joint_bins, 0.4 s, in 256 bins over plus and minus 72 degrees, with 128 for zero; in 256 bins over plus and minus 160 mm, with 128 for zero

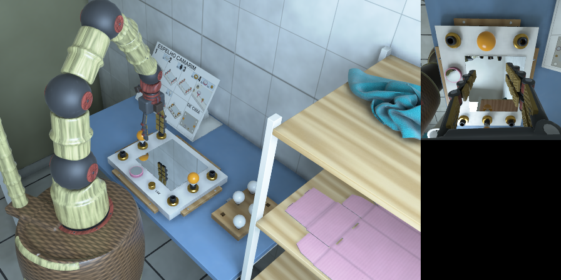R joints -3 9 37 100 1 33 113, 529 32 150, 1 1 -100, 94 -34 1, 64. Torso joints 296. Base. Camera -645 -665 1307, 70 27 -66, 40 -92 5

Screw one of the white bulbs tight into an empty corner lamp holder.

148 124 129 133 129 126 90 124 128 128 128 128
